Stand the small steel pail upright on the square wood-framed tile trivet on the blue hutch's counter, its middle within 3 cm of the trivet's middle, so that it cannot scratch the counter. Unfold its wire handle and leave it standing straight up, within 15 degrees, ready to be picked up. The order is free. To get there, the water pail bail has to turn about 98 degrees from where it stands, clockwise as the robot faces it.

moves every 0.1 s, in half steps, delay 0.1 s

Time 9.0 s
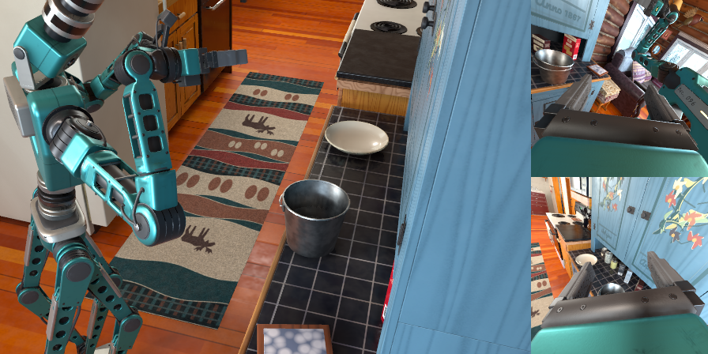C535 R486616521581511557557461427094e454674456 L433667607539507408413471461094e359714663

hold
R507516513499504502500
R519544534497508505500
R528564553494510508500
R534574559492512510496
R534578559493514512500e507484504
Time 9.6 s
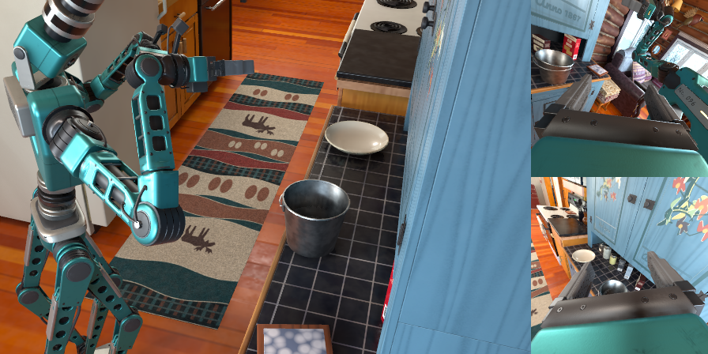C535 R491626529584517551554461425091e453675455 L433667607539507408413471461094e359714663

R534580559495516512496e533504533
R536580559493516512500
R536580559493514512496
R534580557493516512500
R534582557491518513495
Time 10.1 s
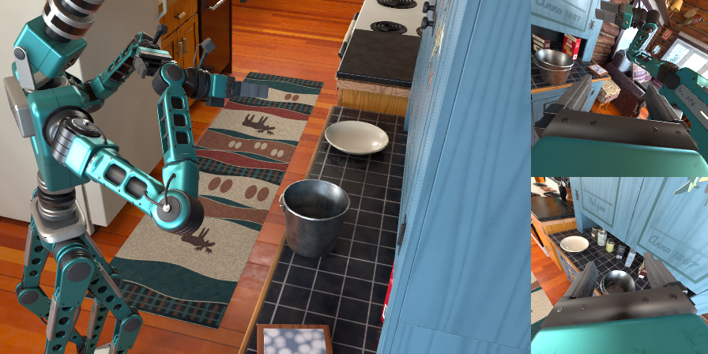C535 R501648545588530537547462420082e462677466 L433667607539507408413471461094e359714663

R536582557491518515500
R537582554491518515494e525508555
R536584550491518515500e520486544
R535584547491518515493e519478542
R537586548490520517500e521476550
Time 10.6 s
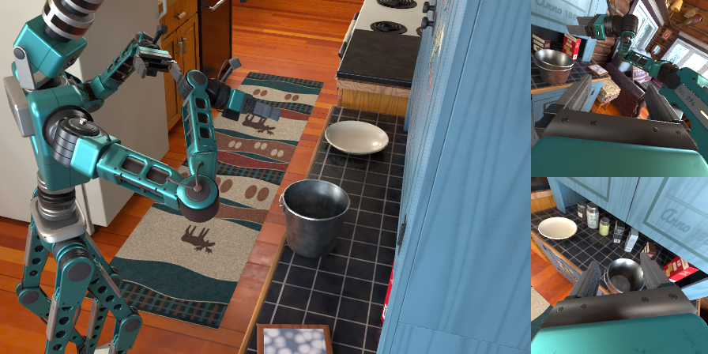C535 R511671560588544519537461416067e470681483 L433667606539507408413471461094e359714663

R539586546490522517494e520478561
R538586542489522520500e518474561
R537588538489524521496e515472566
R537584532489526521500e511474574
R536582528487526522500e507470575
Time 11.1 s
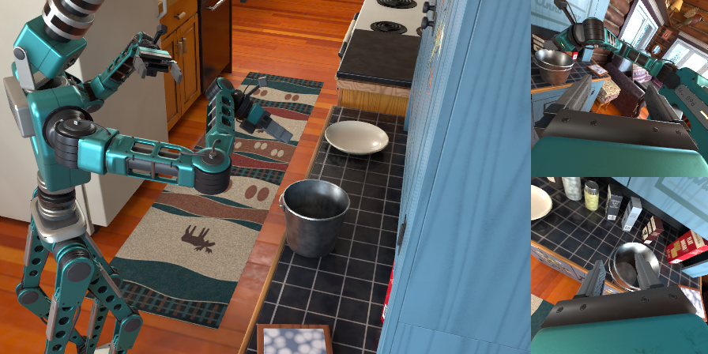C535 R522695572580560494525457413054e476674500 L433667606539507408413471461094e359714663

R534576518489526521500e502482572
R532570512489526521500
R528566505490526523500
R524560498490526523500
R520550491491522519500
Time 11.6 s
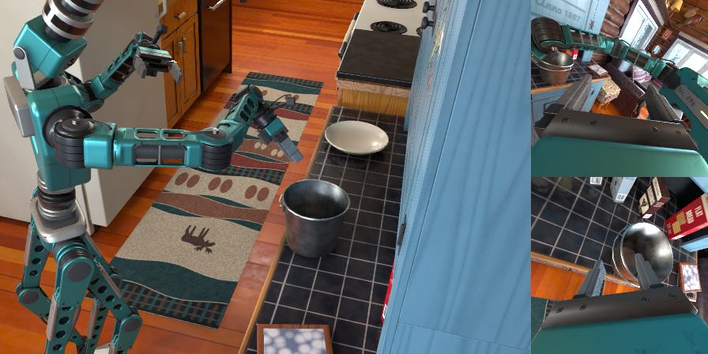C535 R531715575562571468512450414054e476673521 L433667607539507408413471461094e359714663

R517542485491518515500
R513528488496512509500
R505512495499504504500
hold
R500502500
